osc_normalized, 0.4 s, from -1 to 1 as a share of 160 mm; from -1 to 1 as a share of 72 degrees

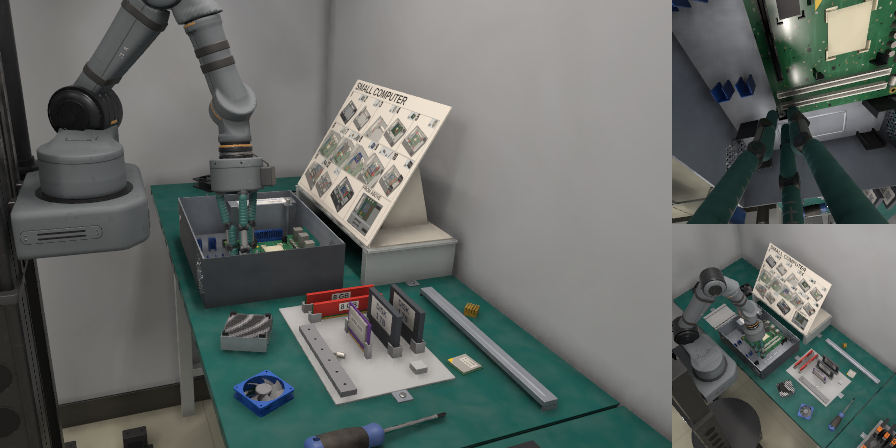R 325 -32 37, 0 -24 -97, 87 48 -12, 17. Base. Camera 104 -1002 491, 37 86 -35, 93 -37 5

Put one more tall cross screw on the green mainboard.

[-0.002, 0.002, 0.000, -0.002, 0.002, 0.000, 0.86, 0.000, 0.000, 0.000]
